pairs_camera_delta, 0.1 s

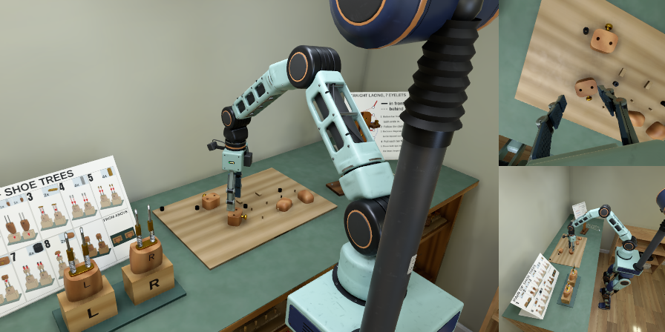R -49 105 1311, -4 89 45, 20 -44 88, 75. Base. Camera 811, 3 -88 -47

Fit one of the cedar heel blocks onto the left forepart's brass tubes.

position x=+4 y=+8 z=+13 rotation rx=+0.7 ry=+0.5 rz=+0.1
